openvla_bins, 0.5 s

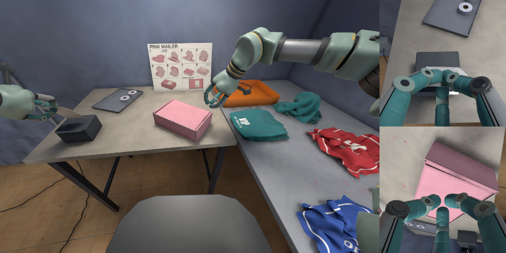R 90 -101 540, -37 51 78, -61 50 -61, 8, tips 0 -12 146, 10 5 147, -10 6 147. L -490 -69 451, -7 -2 100, 83 -56 5, 0, tips 0 5 147, 6 -3 145, -7 -5 144. Base. Camera 1291, 0 -74 -67

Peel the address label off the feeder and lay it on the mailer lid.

128 128 128 128 128 128 15 128 128 128 128 128 128 128 128 128 205 106 151 120 149 145 0 128 128 128 128 128 128 128 128 128 128 128 128
